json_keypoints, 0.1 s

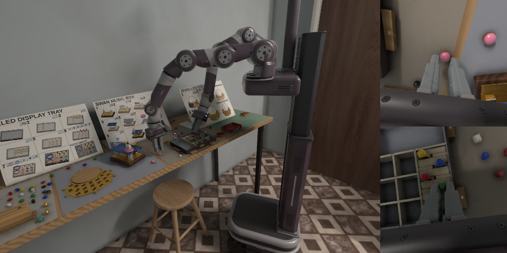R 424 139 47, 26 50 -83, 89 -46 0, 11. L 524 389 36, -1 -1 -100, 46 89 -1, 18. Base. Camera -18 1133 497, 40 -84 -36, -91 -40 -7
{"right": {"points": [392.7, 78.7, 146.4, 410.3, 145.8, 47.2, 437.9, 131.4, 47.2]}, "left": {"points": [524.3, 390.6, 155.5, 532.4, 405.9, 35.2, 514.7, 372.2, 35.8]}, "base": [0.0, 0.0, 0.000]}

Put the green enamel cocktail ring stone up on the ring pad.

{"right": {"points": [392.9, 79.0, 145.0, 415.2, 143.6, 45.8, 433.3, 134.1, 45.8]}, "left": {"points": [524.2, 390.4, 155.5, 532.4, 405.8, 35.3, 514.7, 372.1, 35.8]}}
